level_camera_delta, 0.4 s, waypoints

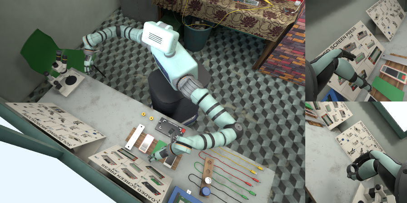R -482 949 746, -6 98 -19, -28 -20 -94, 28, tips 14 22 106, 18 63 106, 3 63 107. L -25 930 181, -19 95 25, 83 2 56, 81, tips 13 10 103, 18 -89 104, 3 -90 105. Base. Camera 1159, -5 89 46, 100 5 0

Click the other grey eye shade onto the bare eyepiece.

R399439590475503514485t501522493i499490498m501491498 L500500500 B500500500
